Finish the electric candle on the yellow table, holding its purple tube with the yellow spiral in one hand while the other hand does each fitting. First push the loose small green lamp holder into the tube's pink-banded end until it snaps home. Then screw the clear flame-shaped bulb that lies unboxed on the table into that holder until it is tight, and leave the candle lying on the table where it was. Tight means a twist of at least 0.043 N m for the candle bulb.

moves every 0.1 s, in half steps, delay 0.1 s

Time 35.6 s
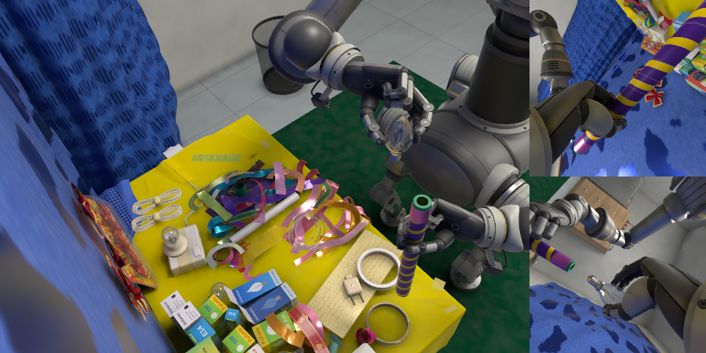C550 R532602348505512401600493505030t512516605i520559606m505560605r491535547l482535543e506637456 L536648336420484442559501419000t512468603i519455604m505458603r492463547l482465543e636598320

R528526467486492505500e519508479
R515532483492496502500e520516493
R506534494
R500526498
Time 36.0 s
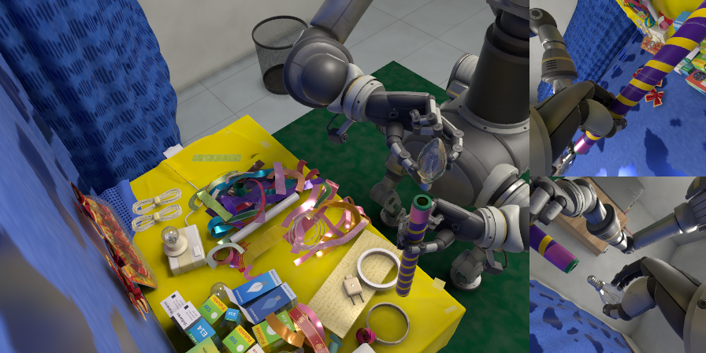C550 R539607340512500401599497512030t512516605i520559606m505560605r491535547l482535543e510638450 L536648336420484442559501419000t512468603i519455604m505458603r492463547l482465543e636598320

R500510500
hold
hold
hold
R498508500498500498500
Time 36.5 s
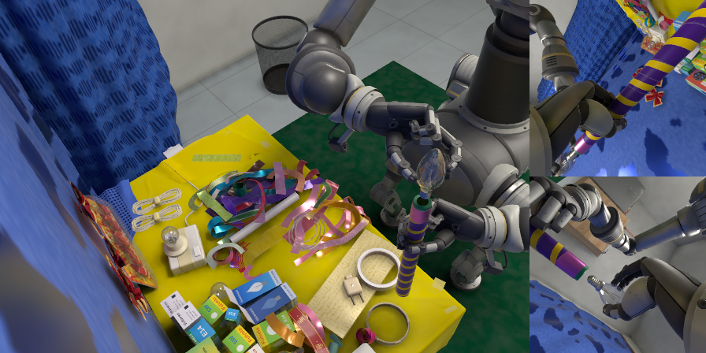C550 R539610340512500401599497512030t512516605i520559606m505560605r491535547l482535543e512640451 L536648336420484442559501419000t512468603i519455604m505458603r492463547l482465543e636598320

R498514502
R498512502498500498500
R498506500
hold
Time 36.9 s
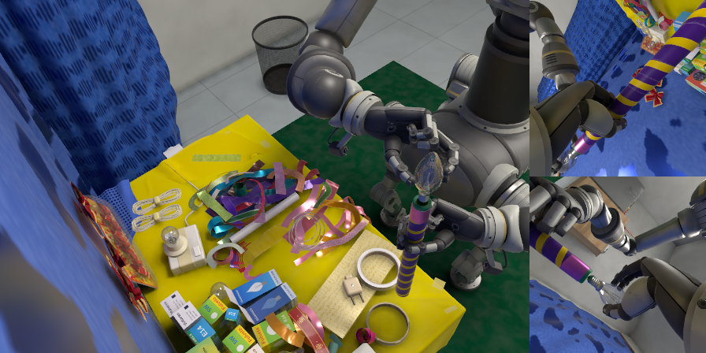C550 R539612340512499401599496512030t512516605i520559606m505560605r491535547l482535543e513641452 L536648336420484442559501419000t512468603i519455604m505458603r492463547l482465543e636598320

R500504500
hold
hold
hold
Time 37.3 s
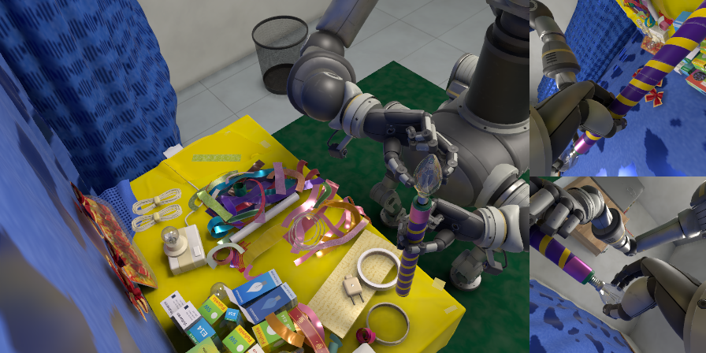C550 R539613340512498401599496512030t512516605i520559606m505560605r491535547l482535543e514642452 L536648336420484442559501419000t512468603i519455604m505458603r492463547l482465543e636598320

hold
R500500498502500502500
hold
hold
R502502500
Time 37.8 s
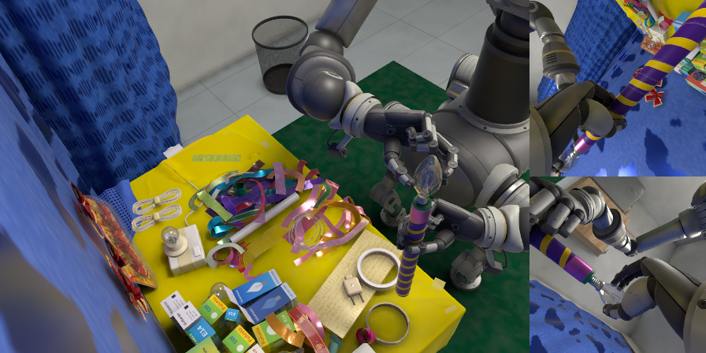C550 R539613340512499401599497512030t512516605i520559606m505560605r491535547l482535543e513641452 L536648336420484442559501419000t512468603i519455604m505458603r492463547l482465543e636598320

R502504500
hold
R500502500
R500502500
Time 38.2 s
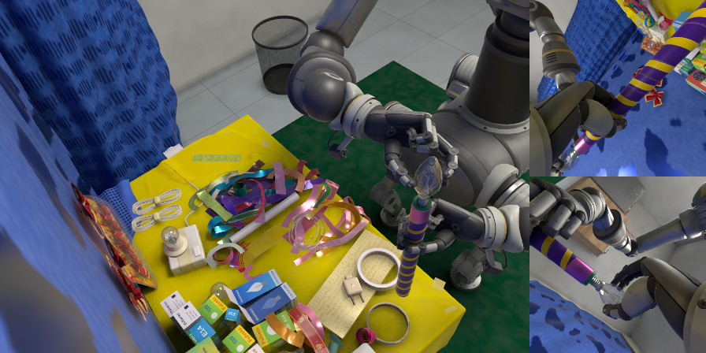C550 R539613340512499401599497512030t512516605i520559606m505560605r491535547l482535543e513642452 L536648336420484442559501419000t512468603i519455604m505458603r492463547l482465543e636598320

R500504500
R500504500
hold
R500502500
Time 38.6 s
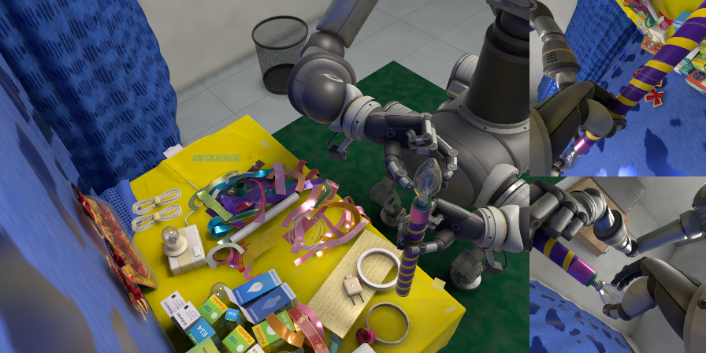C550 R539614340512499401599497512030t512516605i520559606m505560605r491535547l482535543e514642452 L536648336420484442559501419000t512468603i519455604m505458603r492463547l482465543e636598320

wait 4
R500500502
R500502502 Lt502490497
R500504500
R500506500
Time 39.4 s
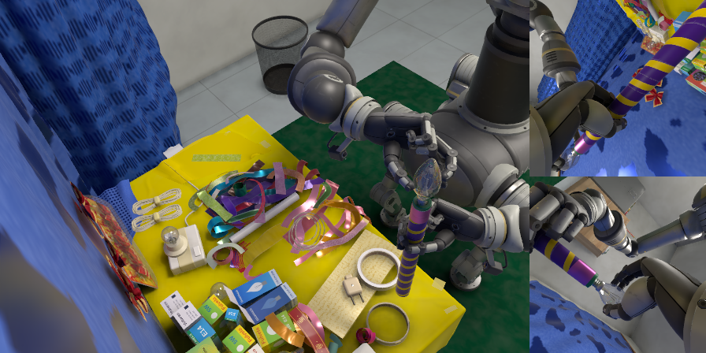C550 R539614340512499401599496512030t512516605i520559606m505560605r491535547l482535543e514642452 L536648336420484442559501419000t512468603i519455604m505458603r492463547l482465543e636598320

hold
R500504500
R500504500500504500500
R504506500500516500500
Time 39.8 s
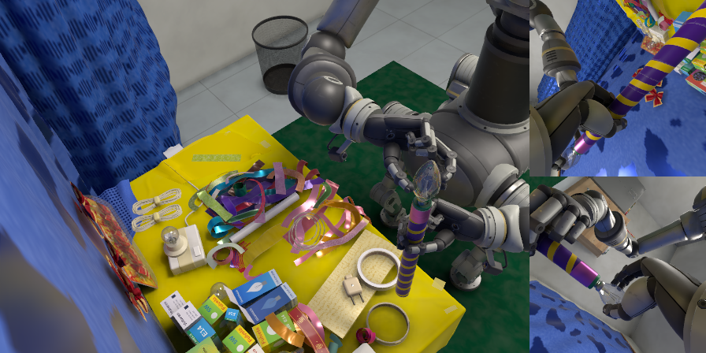C550 R539615340512499401599496512030t512516605i520559606m505560605r491535547l482535543e514642452 L536648336420484442559501419000t512468603i519455604m505458603r492463547l482465543e636598320

R506504500502530500500
R506502500502536500500e489500527
R506500500500536500500e485496523
R508500500500536500500
